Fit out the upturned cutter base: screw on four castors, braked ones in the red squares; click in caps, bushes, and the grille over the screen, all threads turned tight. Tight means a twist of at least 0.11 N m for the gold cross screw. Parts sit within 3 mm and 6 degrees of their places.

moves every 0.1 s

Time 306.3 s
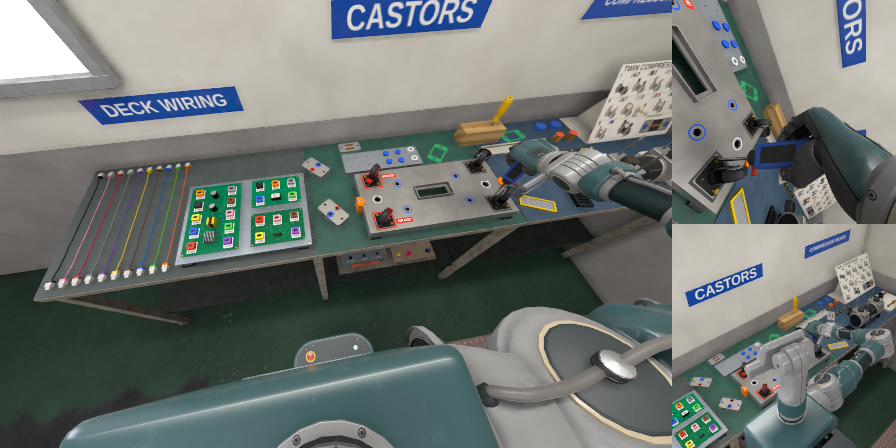C560 R637624376544583534464482591034t498520622i521565624m504572625r488579621l473585609e623552264 E490560

R501497498498499501500
R501496497499497501500
R501494497500496501500l499497500
R501494497500496501500
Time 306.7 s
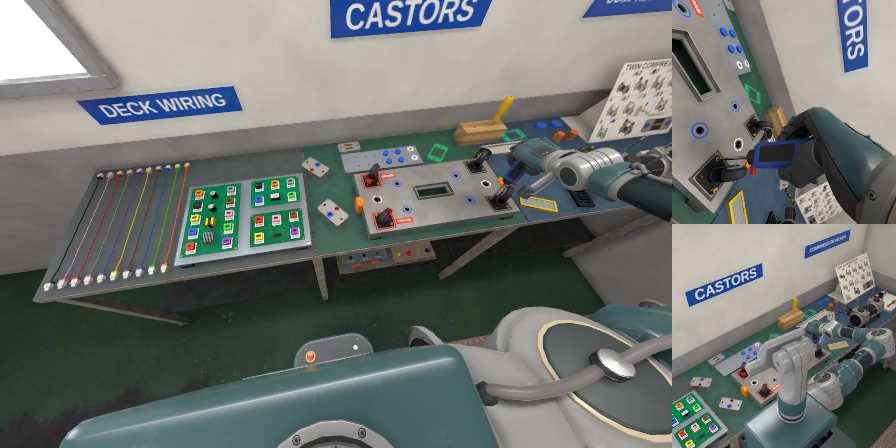C560 R636623375541584535458483589034t501520623i522566625m505572625r488578621l474583609e623551262 E490560

R501494498501496501500t515544483i499482493
R500495497501496500500
R500495497502496500500t513544483m500486495l499497500
R498495497501496500500
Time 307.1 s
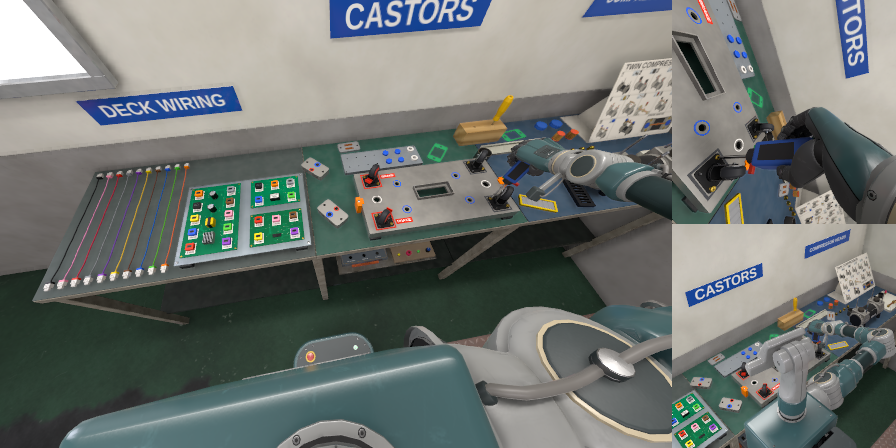C560 R637623374538584538451483586035t503520623i522567625m505573626r488578621l473582609e623551261 E490560

R497495498501495500500t510544483i498480493
R496495498501495500500
R496496498501495500500t509544483l501497500
R497497497500494500500
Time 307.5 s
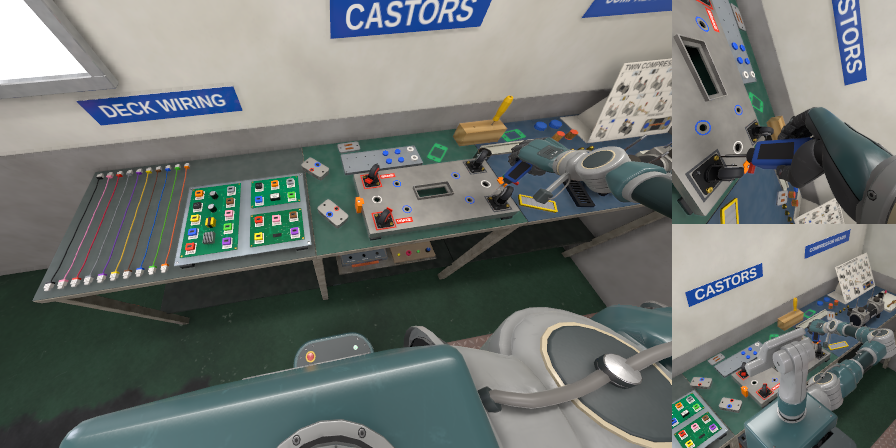C560 R637622374535584541446482582035t504520623i521568625m505572626r488577621l473581609e623551261 E490560

R498497498500494500500t508543483i499479492
R498497498500495500500
R498497498501496500500t507543483l501498500
R498497498
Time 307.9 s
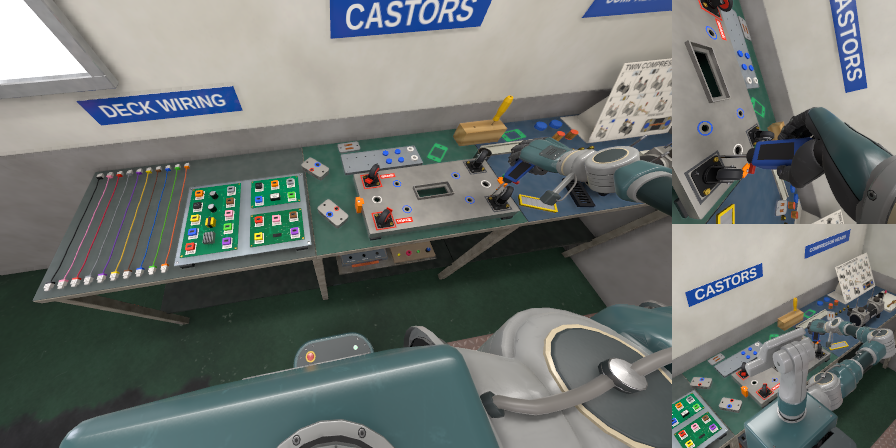C560 R637622374532584544440482578035t503520623i521568625m505572625r488577621l473580609e623551261 E490560

Rt506543483r501495500l502497501
hold
Rt506543484i499480493l501497501
Ri499481493l501499500
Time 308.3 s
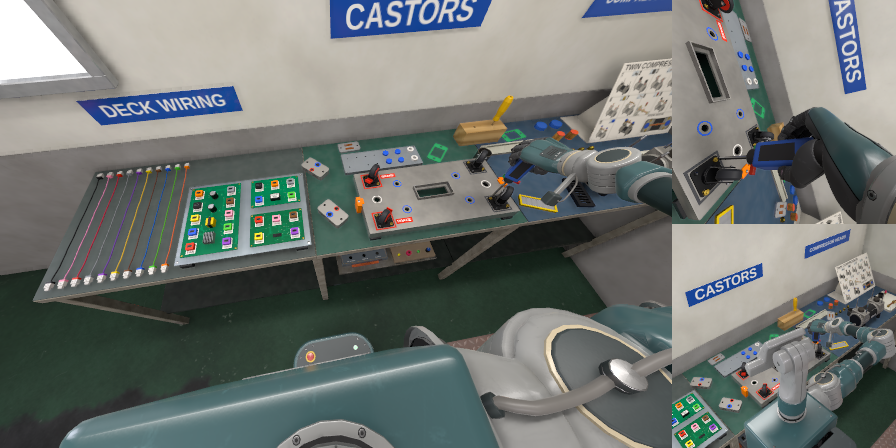C560 R637622374531584545439481577034t501520622i521567624m505572625r489578622l474582609e623551261 E490560

R498495499
R498491498
R498483498
R499476498
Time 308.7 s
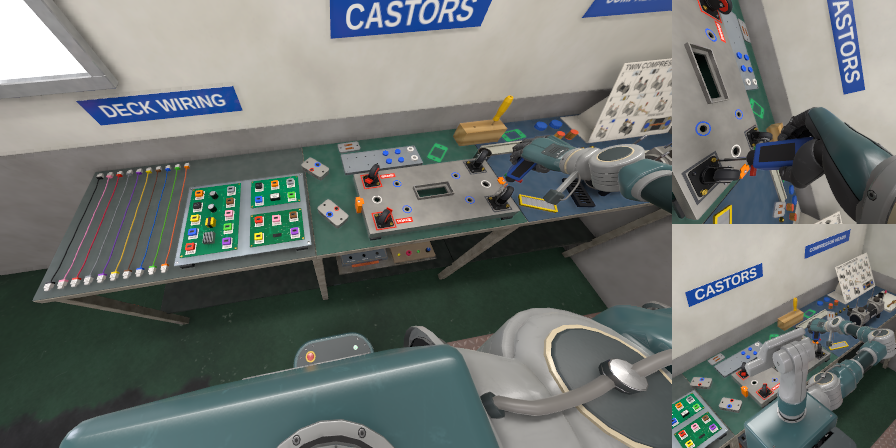C560 R637620374531584545439481577034t499520622i521566624m505572625r489578622l475584609e623550260 E490560

R499469499
R499467498500501500500
R502469496501504500500
R507475493501507500500t508542484i499482494l500496501
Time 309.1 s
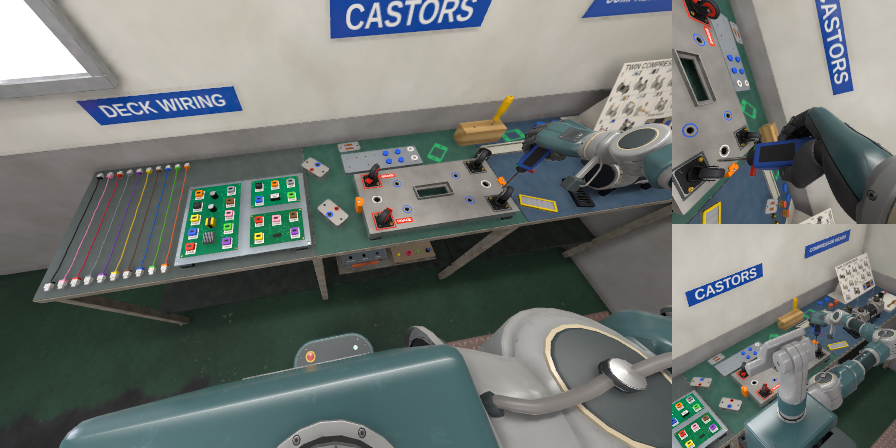C560 R638607374532584544441481579034t499520622i521566624m505572625r489578622l475584609e624548256 E490560

R512483489500511500500
R515490487500515500500
R515499487500516500500
R514505488500514500500l500497501
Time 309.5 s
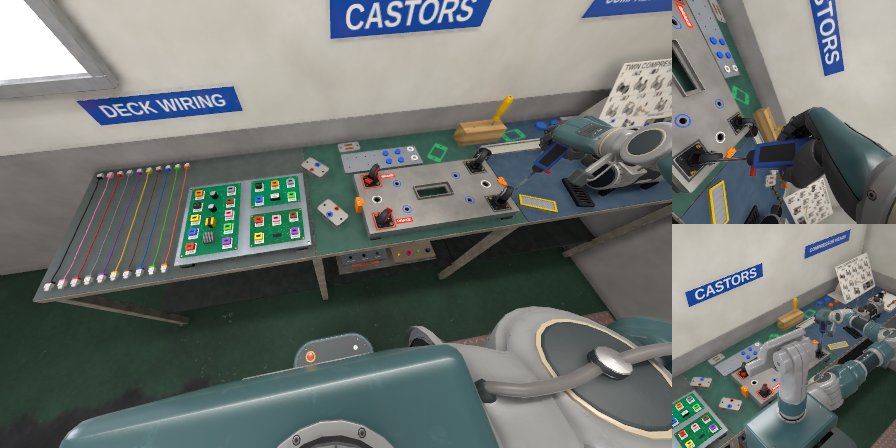C560 R645604369539584537457481588034t499520622i521566624m505572625r489578622l474584609e624545252 E490560

R510513491500510500500
R505518493501506500500
R501524496500503500500
R499525497t507542485l500497501
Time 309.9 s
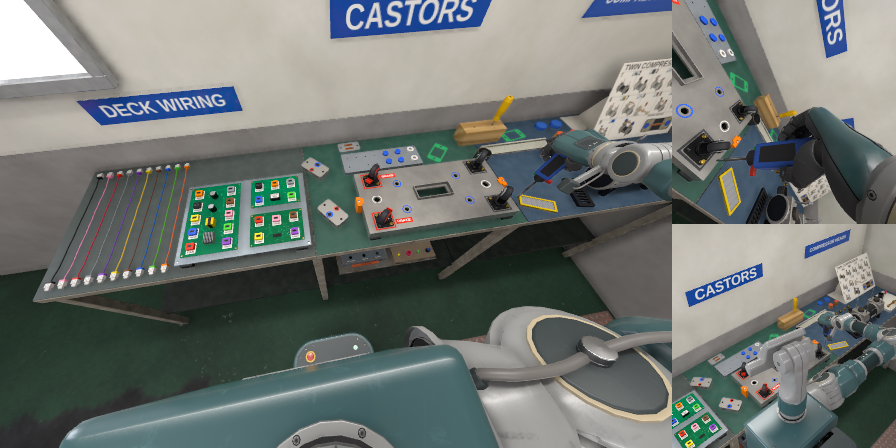C560 R648610367543584533466481592034t499520622i521566624m505572625r489578622l474585609e624545253 E490560

R497524498500501499500
R497518498
R497511498
R496505499i499483494l500497501
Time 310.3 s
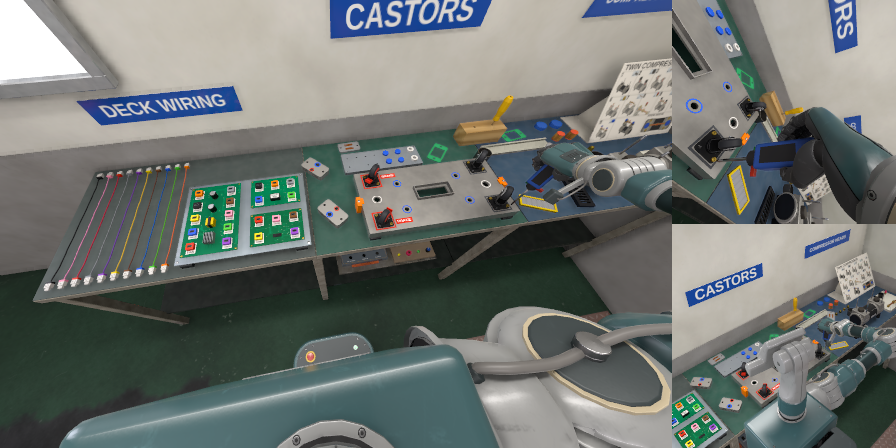C560 R649620367543584532467482592034t498520622i521565624m505572625r489578622l474585609e624546256 E490560

hold
R496499498
hold
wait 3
R496499498
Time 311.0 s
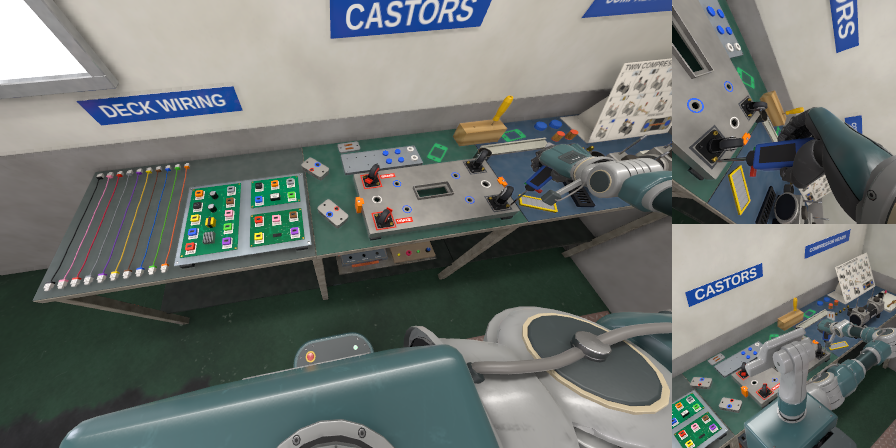C560 R649621367543584532467482592034t498520622i521565624m505572625r489578622l474587609e624547256 E490560

R496500498501500500500
R495501498502500500500
R495502498502500499500
R495504498
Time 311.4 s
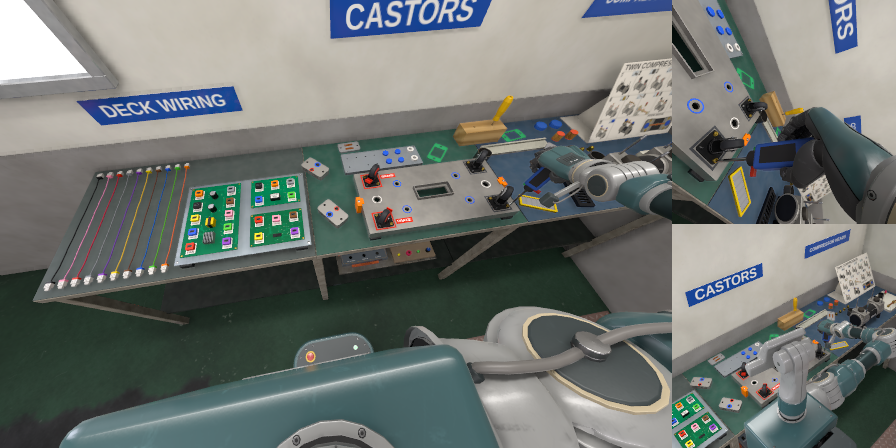C560 R649622367544583534466480592034t497520622i521565624m505572625r489578622l474587609e624547256 E490560

R495505498
R496507498
R496510498500500500500
R497512498
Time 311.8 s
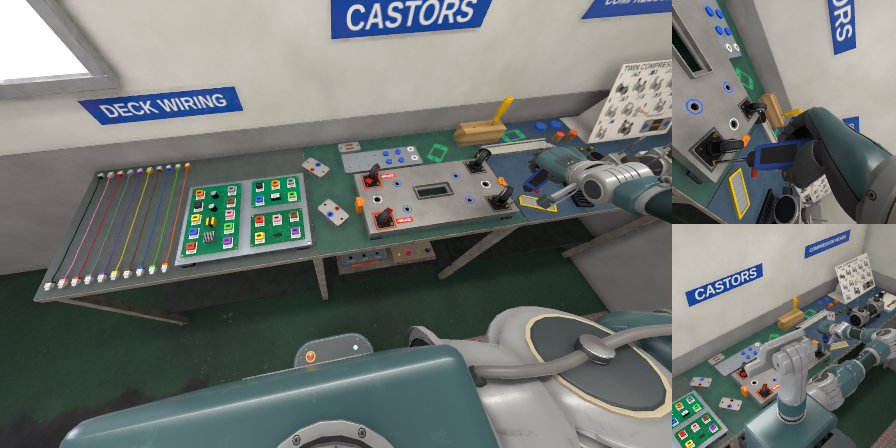C560 R649622368544582536466478592033t495520621i521564624m505572625r489579622l473588609e624548258 E490560

R497512497t512542486i499485495r500494499
R498512497
R498513497
hold
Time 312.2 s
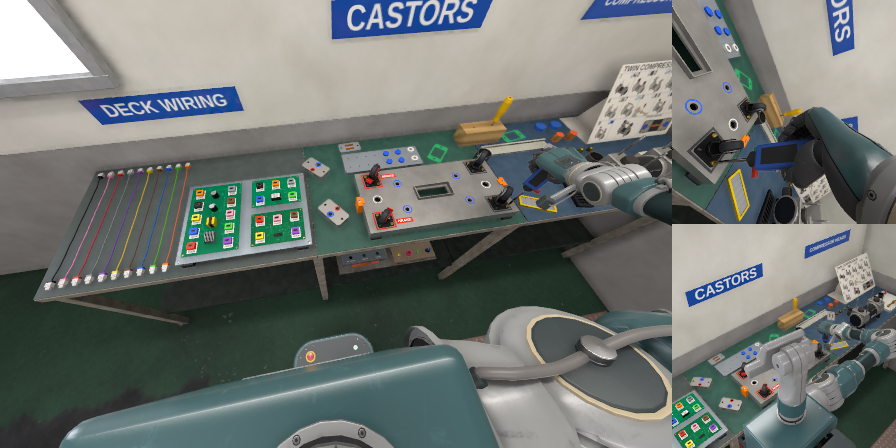C560 R650623368544582537466478591033t495520621i520565624m504572625r489579621l473588609e625548258 E490560

Rt523544484m500487496r499494499l499497501
R496513497
hold
hold
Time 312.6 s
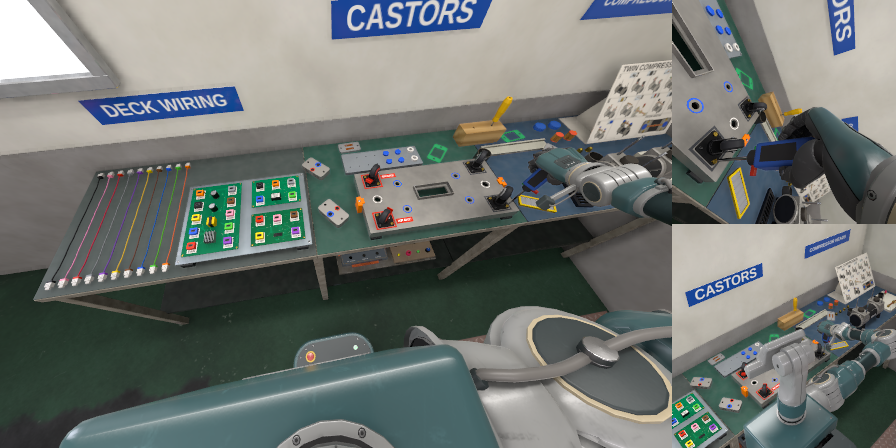C560 R650623368544582536466478592034t499521622i520567625m504573625r488579621l472588609e625548258 E490560

R497514499
hold
R496514500
hold
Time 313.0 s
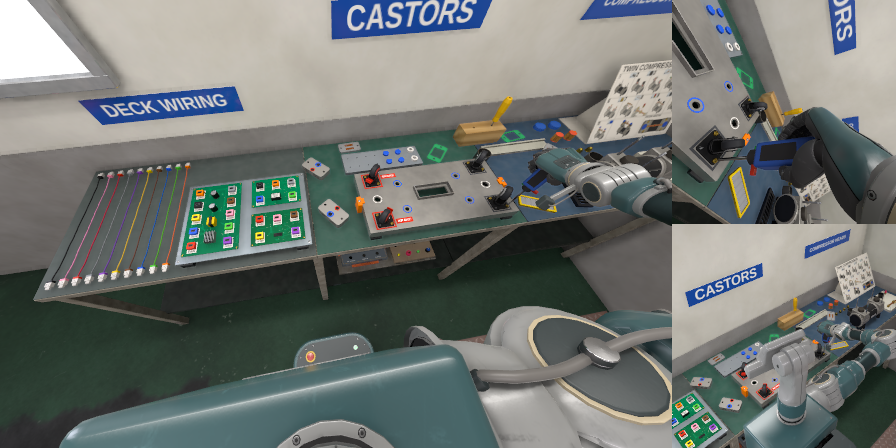C560 R650623368545582536466479592034t500521622i520568625m504573625r488579621l472588609e625548258 E490560

hold
R496514499
R496514500
hold
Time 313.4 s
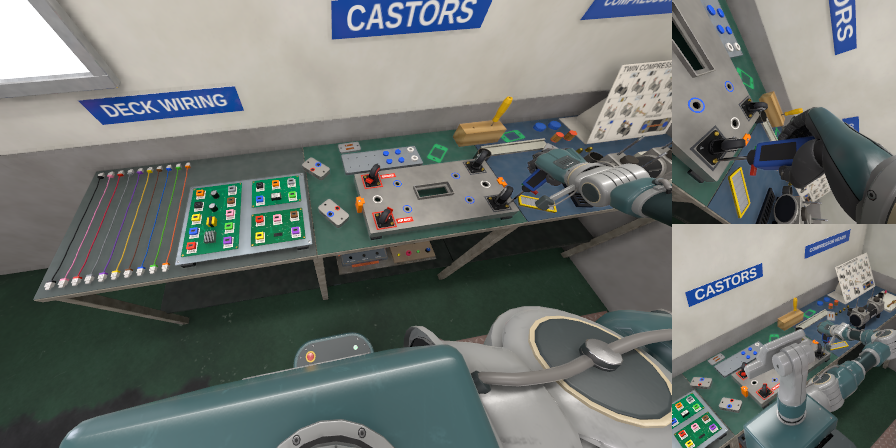C560 R650623368545582536466479592034t500521622i520568625m504573625r487579621l472588609e625549258 E490560

R497515499
hold
hold
hold
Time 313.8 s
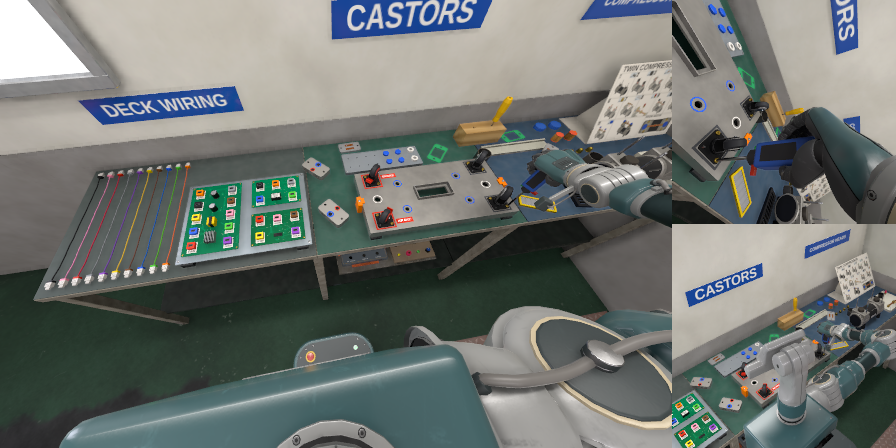C560 R650624368545582535466479592034t498521622i521566624m504573625r488579621l473589609e625549259 E490560

hold
hold
hold
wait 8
R499508499
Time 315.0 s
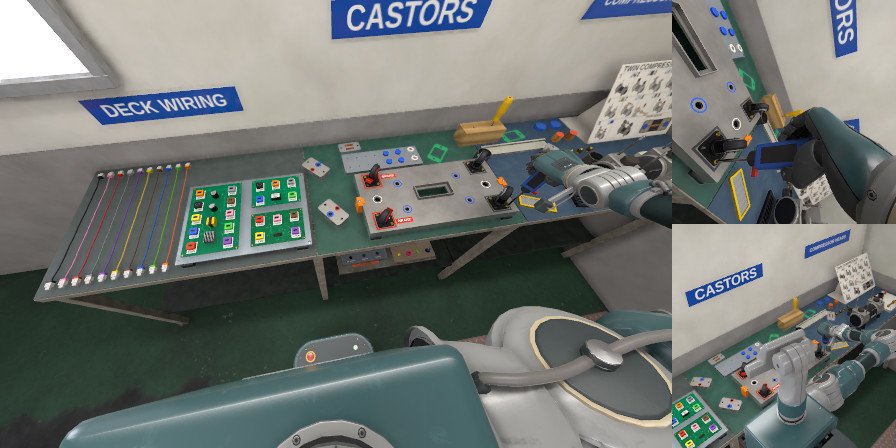C560 R649624368544582537464479591033t497521621i521565624m504572625r488579621l473589609e625549258 E490560

R499505499498501502500
R500501498498500502500
R500497499499498502500
R500495499499497502500
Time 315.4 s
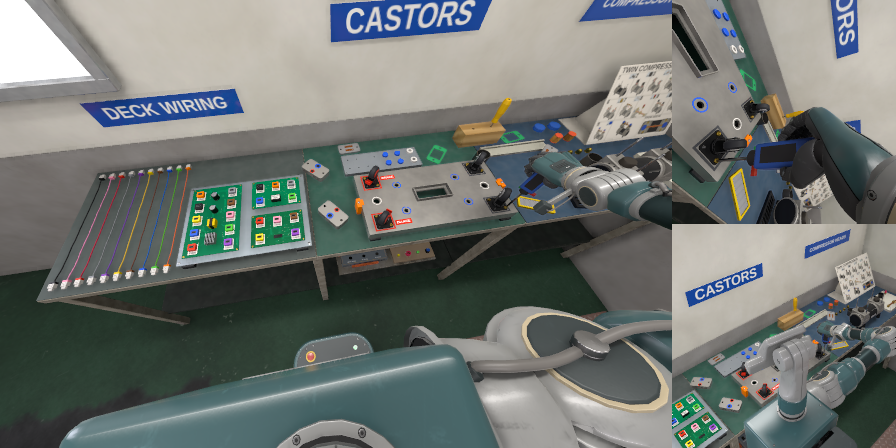C560 R648627367544582537463479590034t498520622i521566624m504572625r488579621l473588609e623548258 E490560

R499494499499495502500
R499494499499495502500
R498494498500495501500t517544484i499483494r500495500l499498500
R498494498501496501500
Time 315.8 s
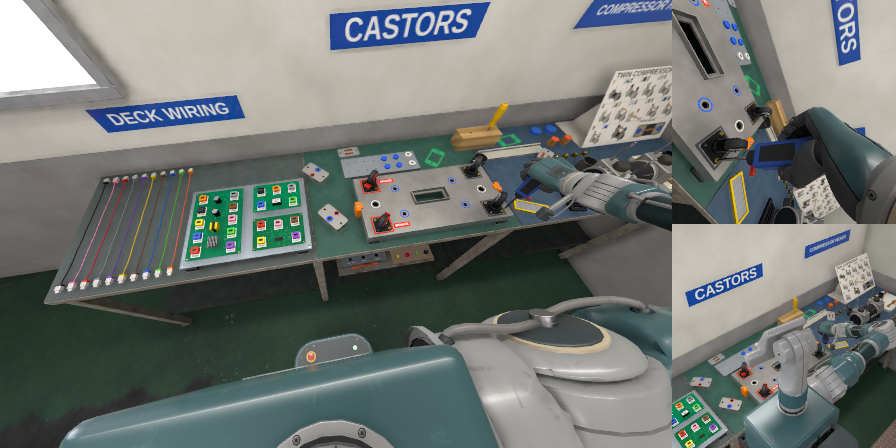C560 R648631366540583539456481588035t501520622i521567625m504572625r488578621l474587609e623548261 E490560

R498494499502497501500
R499495499501497501500t514544483i499481493r500495499l499499500
R499495498501497500500
R498495498501496500500t512544484l500498500
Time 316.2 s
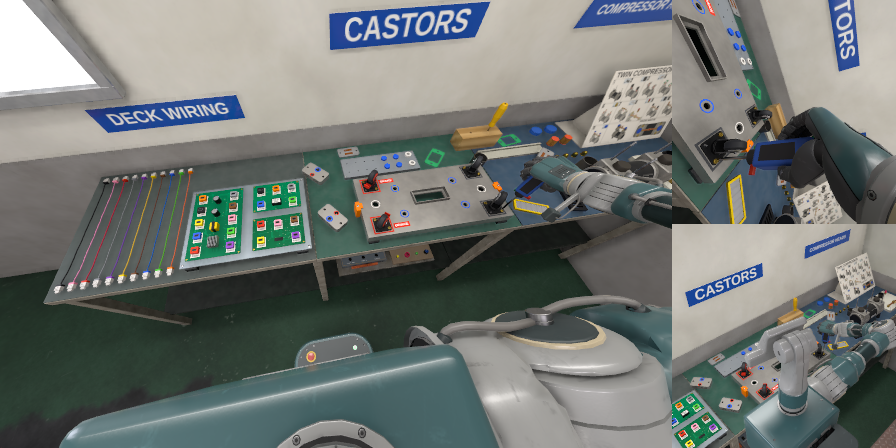C560 R648630366538583541451480585035t503521623i521568625m504573626r488578622l473586609e622547261 E490560

R500498497501496500500t510543484l500497501
R501499497501496501500
R500499497501496501500
R499499497501496500500t509543484l500499500
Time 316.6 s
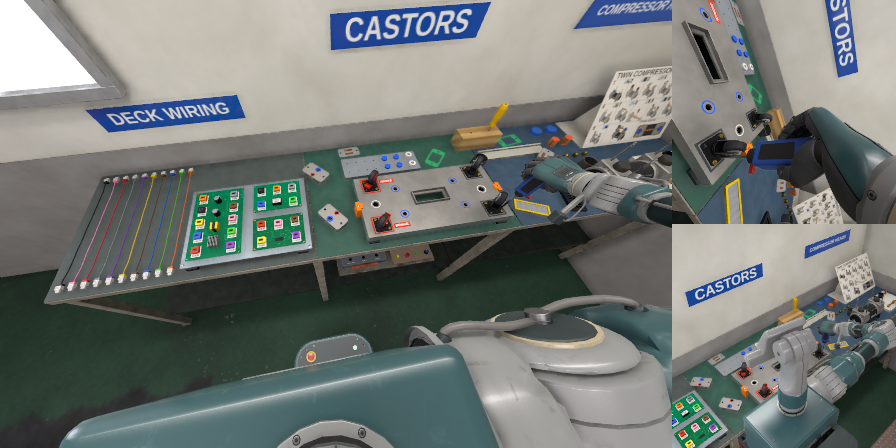C560 R649630366535583544447479582035t503521623i521568625m504573626r488577621l473584610e623548261 E490560

R499498497500496500500
R499498497500496500500t508542484l501500500
R499498498500496500500
R499498498501497500500t507542484l501499500
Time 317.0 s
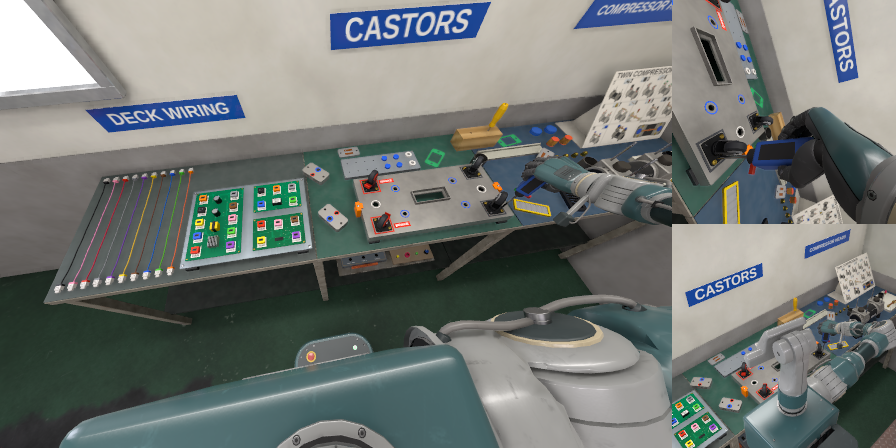C560 R649630366532583546442479579035t502521622i521568625m504573626r488578621l473585610e623549262 E490560

R499498498501497500500
hold
hold
Rt507542485
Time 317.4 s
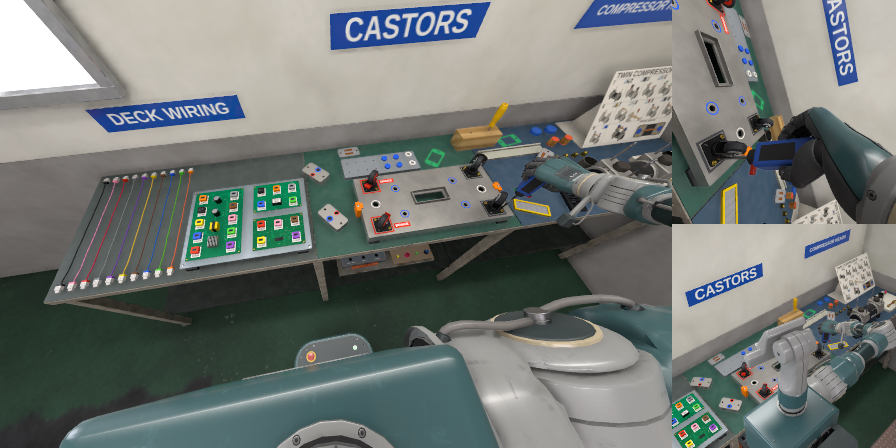C560 R649630366531583547440478577034t500521622i521568625m504573626r488578621l474585609e623549262 E490560

hold
R499498497
hold
hold
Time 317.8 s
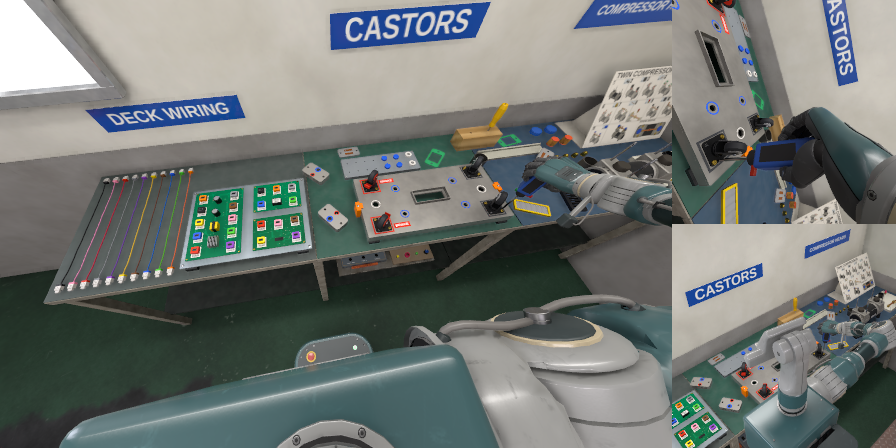C560 R649630366531583547440478577034t498521622i521567624m504572625r488578621l474585609e623549262 E490560

hold
R498495498t508542484m501486495l500497501
R498491498
R498484498
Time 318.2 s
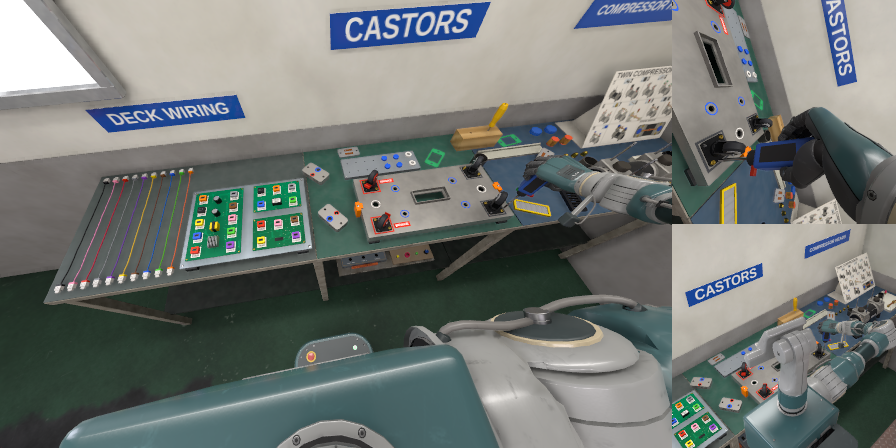C560 R649628366531583547440479577034t498521622i521566624m505572625r488578621l474586609e623548262 E490560

R498478498
R498472498
R496468498
R490470498500501500500
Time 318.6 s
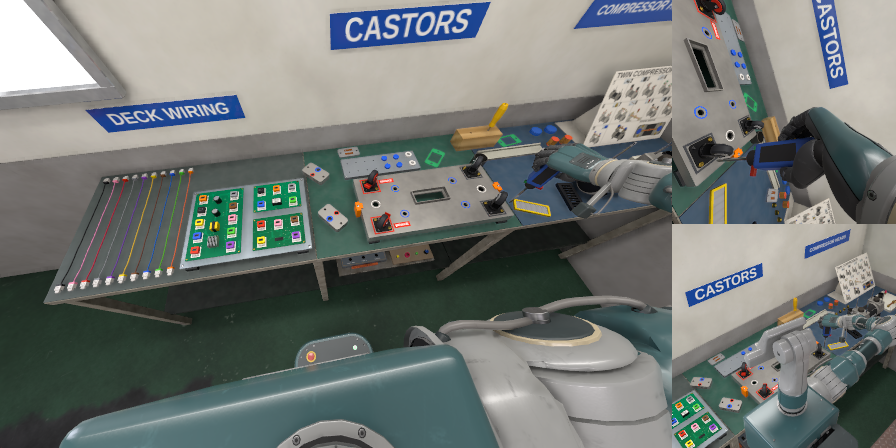C560 R649619366531582547440478577034t498521622i521566624m505572625r488578621l474586609e623541259 E490560

R482473498500502500500
R470479497500503500500
R461483496500504500500
R453487496500504500500
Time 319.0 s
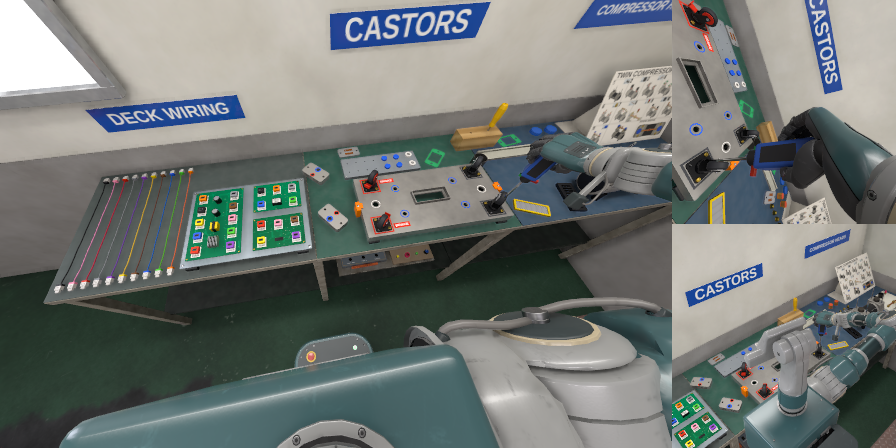C560 R636609365533583545444479580034t498521622i521566624m505572625r488578621l474586609e622532255 E490560

R449487496501505500500
R447488496501505499500t508542485i500483494l500497501
R447487496500505499500
R448487496500505500500
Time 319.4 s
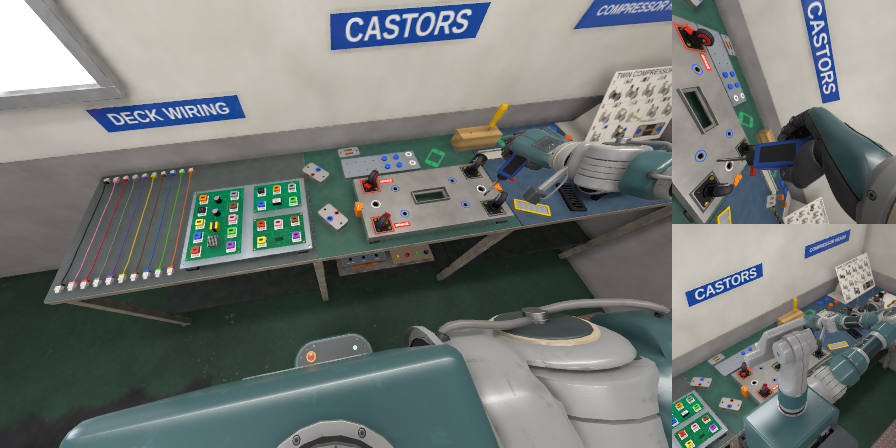C560 R618605364537582543449479583033t498521622i522566624m505572625r489578621l473587609e621527253 E490560

R448487496500505500500
R447488496500505500500
R448489496500505500500
R453492497500505500500e502512513
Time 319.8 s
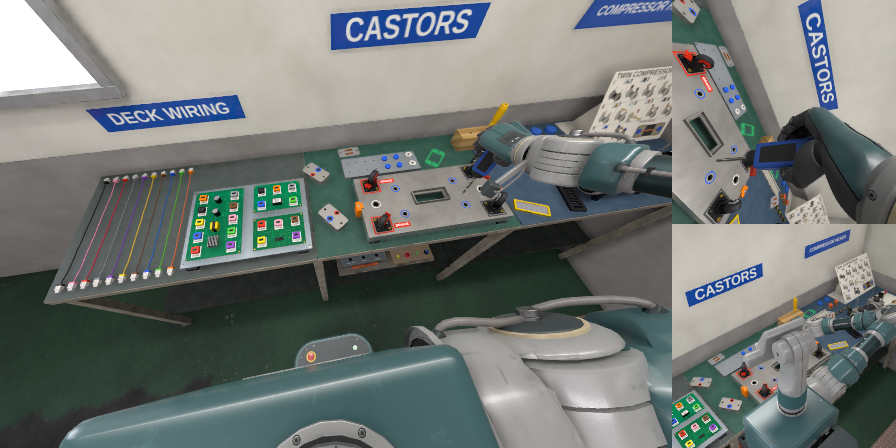C560 R595601362540583540456479588033t498521622i522566624m505572625r489578621l474587609e621526256 E490560

R460493498501504500500e503517513
R470495498501503500500e502517510
R480497498
R490498498
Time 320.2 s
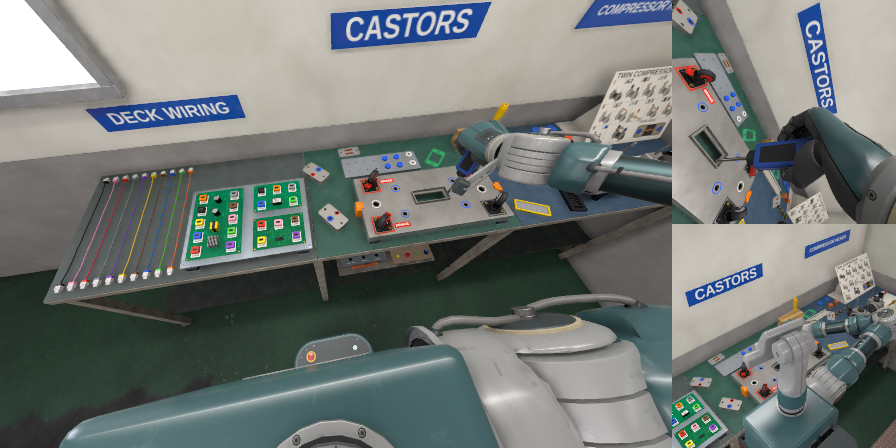C560 R584599361541583539460478589033t498521622i522566624m505572625r489578621l474587609e622532260 E490560

hold
hold
hold
R499498498500501499500
hold
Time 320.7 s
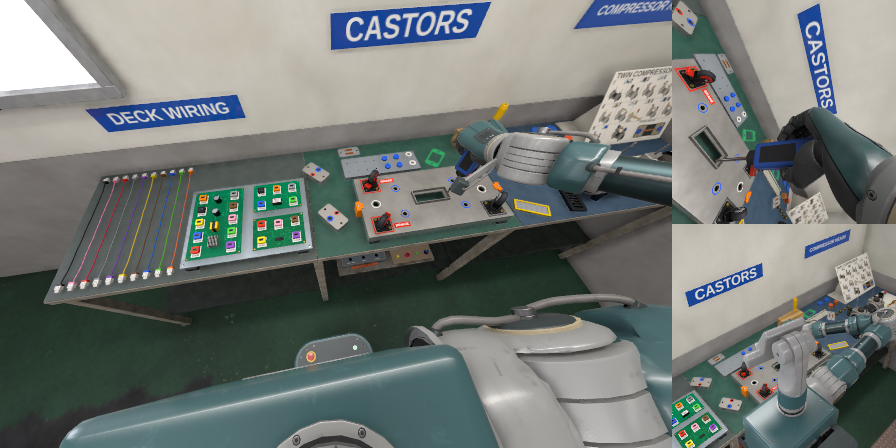C560 R584599361542582538460479589033t498521622i522566624m505572625r489578621l474587609e622533260 E490560

B501497500
R498499499 B504492500
B507485500
B510479500
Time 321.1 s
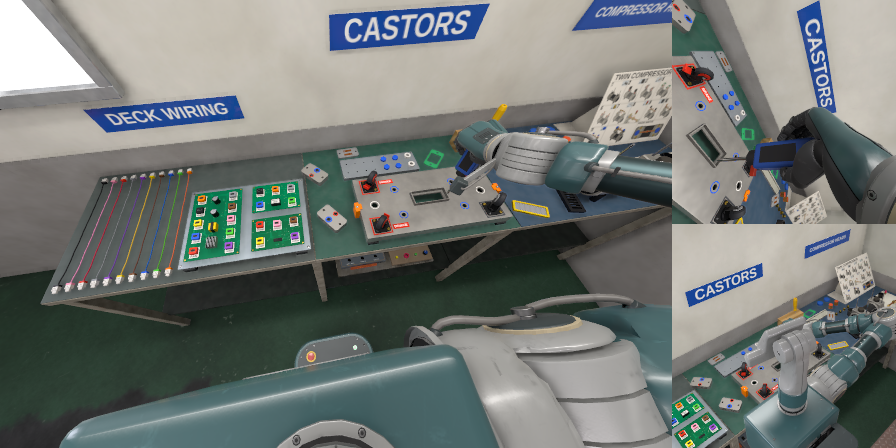C560 R584599362542582538460479589033t498521622i522566624m505572625r489578621l474587609e623534261 E490560

B512473500
B515468500
B517463500
B519459500
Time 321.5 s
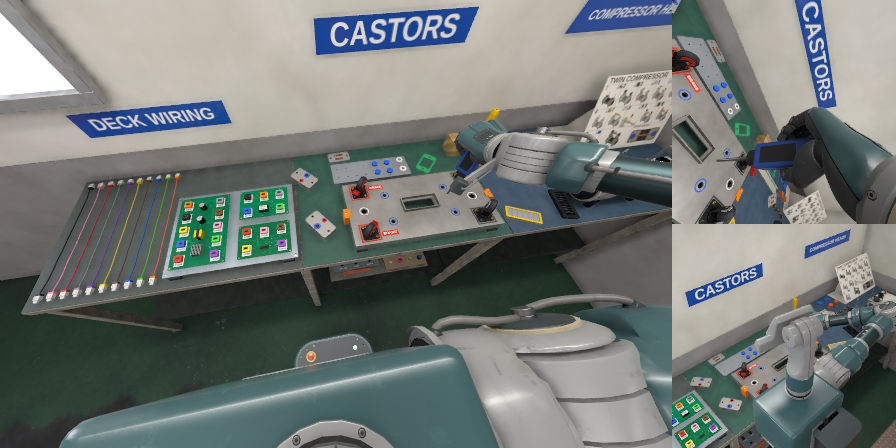C560 R584599361542582538460479589033t498521622i522566624m505572625r489578621l474587609e624534262 E490560

B520456500
Rr500495499l501496501 B521454500
B522452500
B523451500
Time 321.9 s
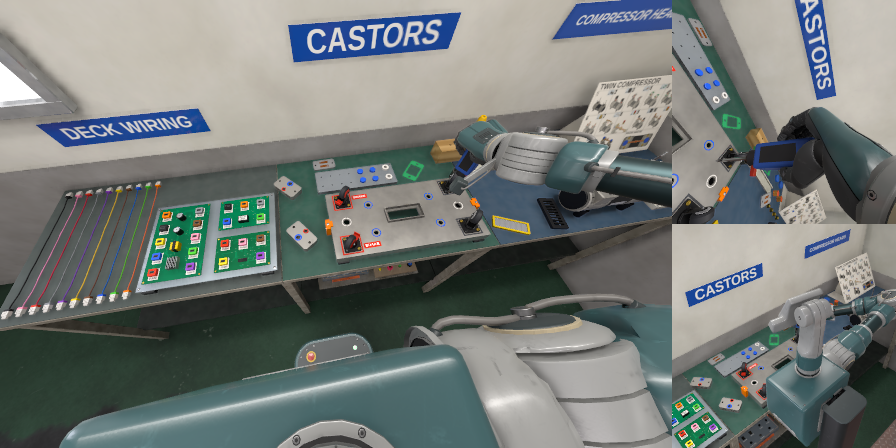C560 R584599361542582538460479589033t498521622i522566624m505572625r489579621l474587609e622534261 E490560

B523450500
B523451500
B522452500
B521454500
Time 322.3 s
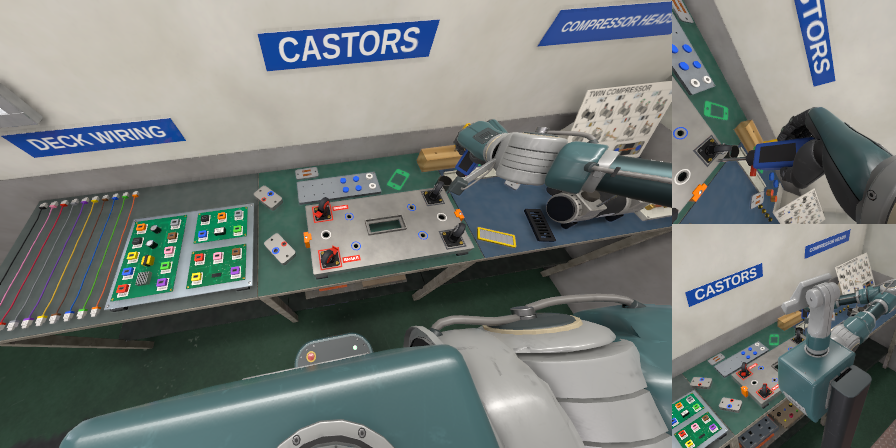C560 R584599361542582538460479589033t498521622i522566624m505572625r489579621l474588609e621533260 E490560

B520456500
B519459500
B517463500
B515466503
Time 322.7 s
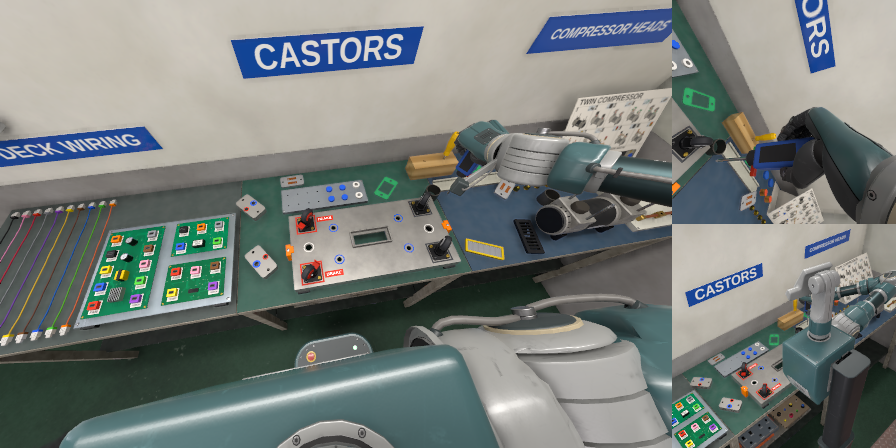C560 R585599360542582538460479589033t498521622i522566624m505572625r489579621l474588609e626532259 E490560

B512472500
B509478499
B507485499
B505492500
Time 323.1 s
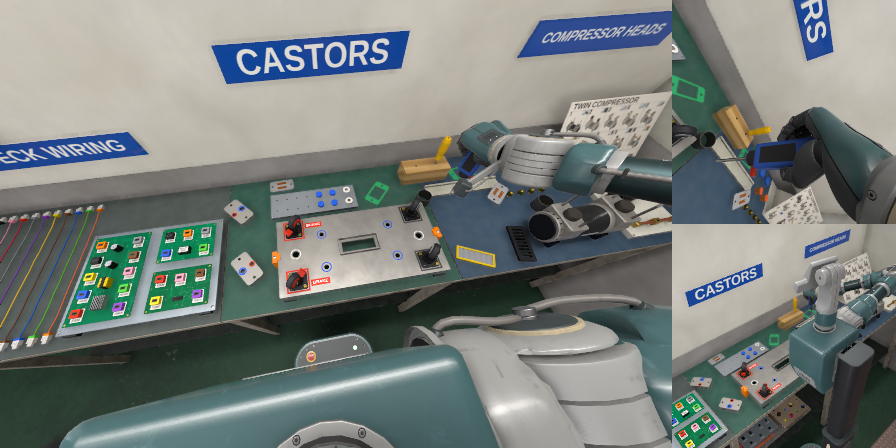C560 R586599359542582538460479589033t498521622i522566624m505572625r489579621l474588609e623530257 E490560

hold
hold
hold
hold
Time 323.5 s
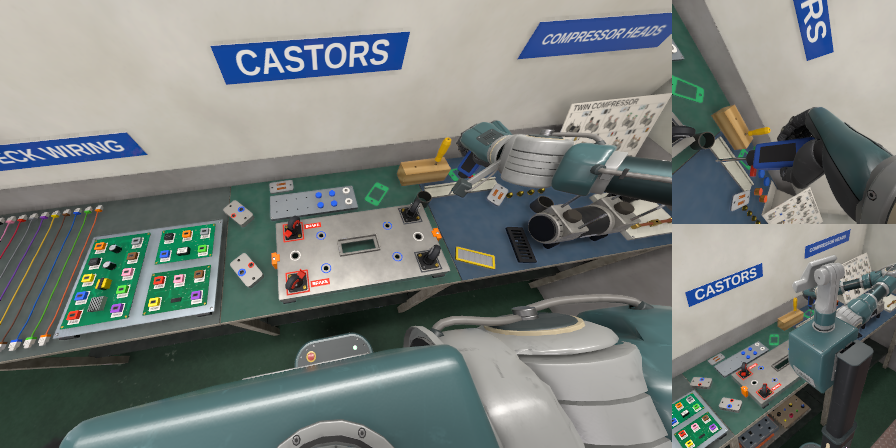C560 R586599359542582538460479589033t498521622i522566624m505572625r489579621l474588609e624530257 E490560

hold
R503501498
hold
hold
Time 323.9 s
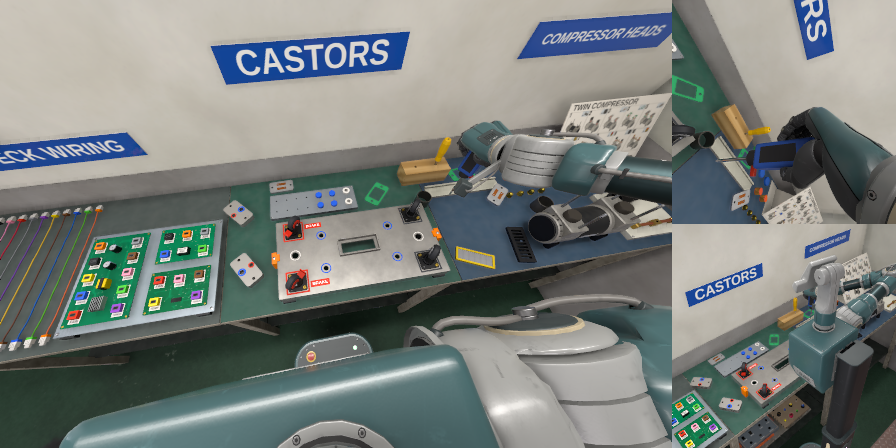C560 R586599359542582538460479589033t498521622i522566624m505572625r489579621l474588609e624530257 E490560

R502500497
R503504497e501513505
R503511498e501521505
R502518498e501528505
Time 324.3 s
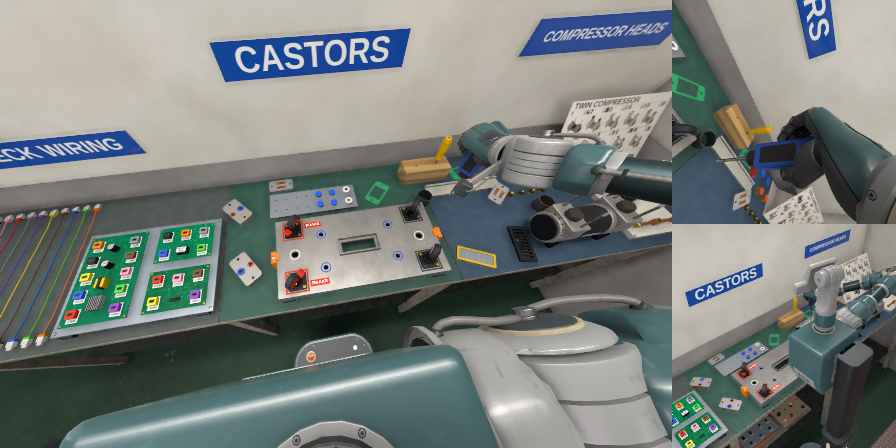C560 R587599359542582538460479589033t498521622i522566624m505572625r489579621l474588609e624530257 E490560

R501518498e502529505
R501513497e502523505
Re502516504
hold
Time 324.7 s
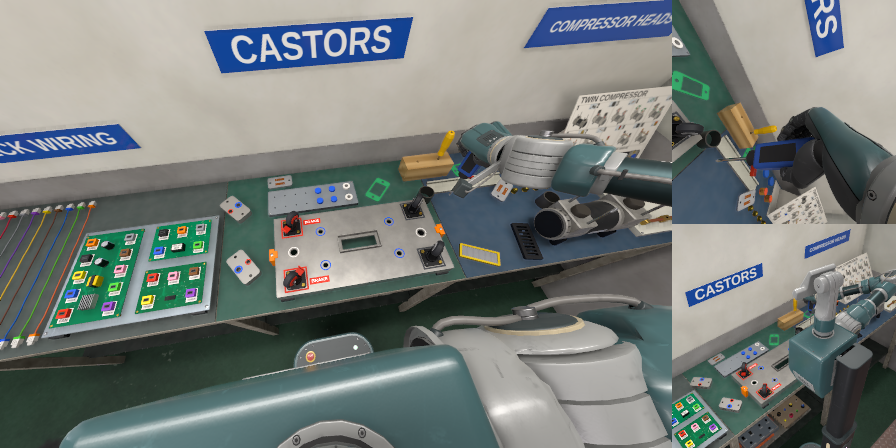C560 R586599359542582538460479589033t498521622i522566624m505572625r489579621l474588609e624530257 E490560

hold
hold
hold
R497502497500501500500
R491503497r501495500l499495501
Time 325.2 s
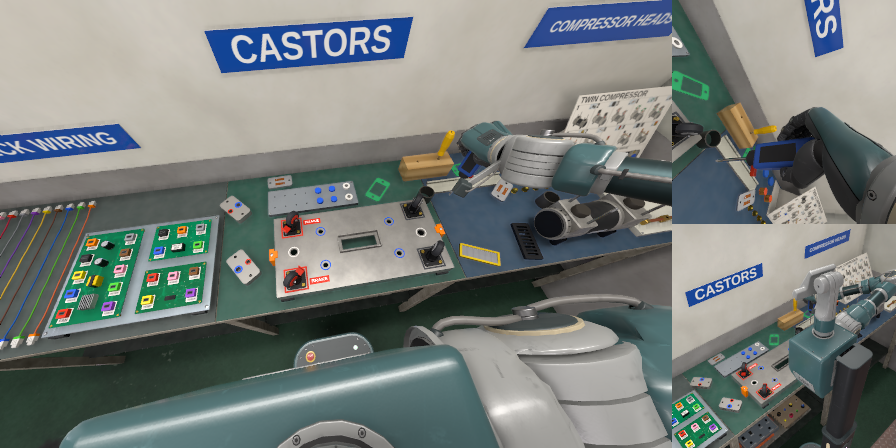C560 R586599359542582538461479590033t498521622i522566624m505572625r489579621l474588609e624531257 E490560

R482506496500502500500
R476509495500504500500
R474514494500504500500
R477517494500503500500
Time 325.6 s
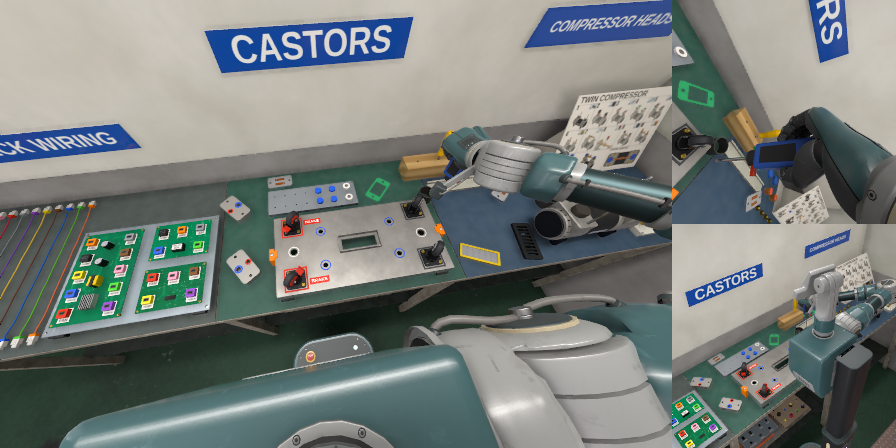C560 R577602359543583536464479591033t498521622i522566624m505572625r490578622l474587609e625548262 E490560

R485522495500502500500
R492525497
R499526498
R501525498
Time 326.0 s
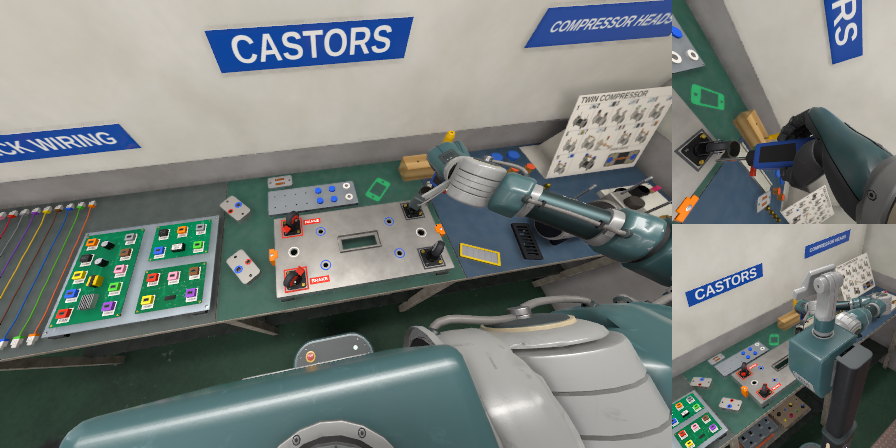C560 R571612357544583534467480592033t498521622i522566624m505572625r490578622l474587609e624564264 E490560

R502521497
R502517498
R502510498
R502506498
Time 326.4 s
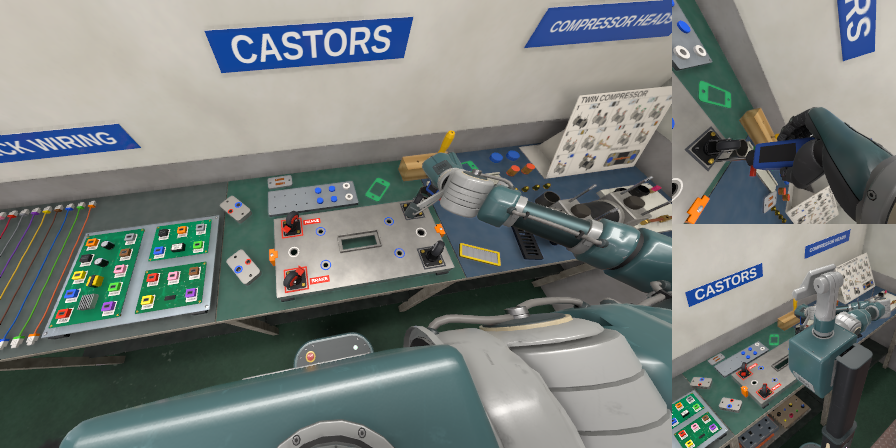C560 R571620357544583534467480592033t498521622i522566624m505572625r490578622l474587609e623568264 E490560

R502502498
Rr499495499l500495501
hold
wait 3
R504501499
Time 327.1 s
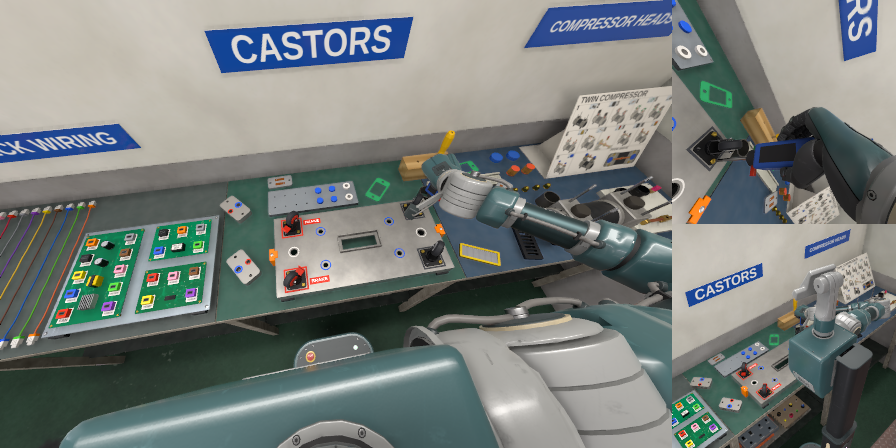C560 R571620357544583534467480592033t498521622i522566624m505572625r489578621l474586609e623569264 E490560

R505501499
R504501498
hold
hold
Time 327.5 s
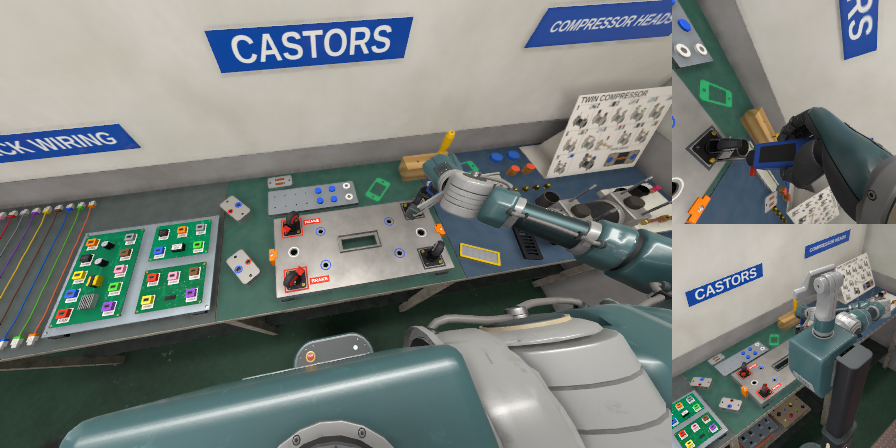C560 R572621358544583534467480592033t498521622i522566624m505572625r489578621l474586609e623568264 E490560

hold
R502501498
R501502498
R501503498
R501504498
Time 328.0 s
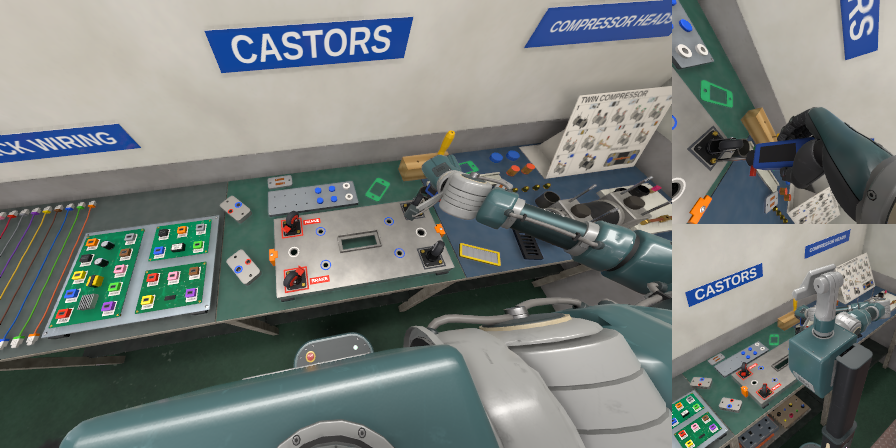C560 R571621357544583534467480592033t498521622i522566624m505572625r489578621l474586609e623569264 E490560

R502506498500501500500
R502507498
R502508498
R502510498
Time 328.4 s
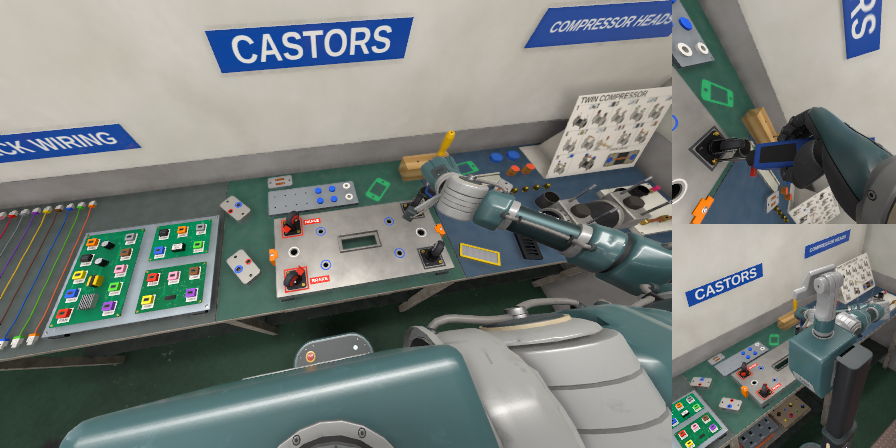C560 R571623358545583534467479592033t497521622i522565624m505572625r489579621l474586609e622571264 E490560

R502511498
R503512498499500501500
hold
R504512497t513542486i499485495l500493501
